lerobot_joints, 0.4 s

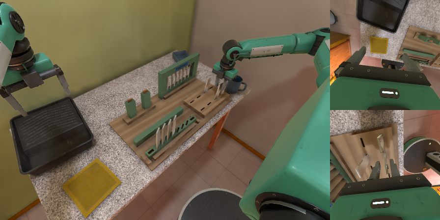R joints 84 74 -94 119 -96 82 -43, 471 -385 124, -1 0 -100, -100 3 1, 28. L joints 105 43 -89 76 98 -103 35, 680 318 353, 0 0 -100, 0 -100 0, 110. Torso joints 599. Camera 201 340 701, 45 -50 -74, -72 -70 3
{"right_j1.pos": 84.3, "right_j2.pos": 74.5, "right_j3.pos": -94.1, "right_j4.pos": 119.1, "right_j5.pos": -96.0, "right_j6.pos": 82.5, "right_j7.pos": -43.0, "right_grip.pos": 26, "left_j1.pos": 104.6, "left_j2.pos": 42.6, "left_j3.pos": -89.0, "left_j4.pos": 76.2, "left_j5.pos": 97.9, "left_j6.pos": -103.0, "left_j7.pos": 34.6, "left_grip.pos": 100, "t1.pos": 598.8}

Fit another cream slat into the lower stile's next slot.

{"right_j1.pos": 84.2, "right_j2.pos": 74.6, "right_j3.pos": -94.1, "right_j4.pos": 119.4, "right_j5.pos": -96.1, "right_j6.pos": 82.4, "right_j7.pos": -42.3, "right_grip.pos": 1, "left_j1.pos": 104.6, "left_j2.pos": 42.6, "left_j3.pos": -89.0, "left_j4.pos": 76.2, "left_j5.pos": 97.9, "left_j6.pos": -103.0, "left_j7.pos": 34.6, "left_grip.pos": 100, "t1.pos": 598.8}
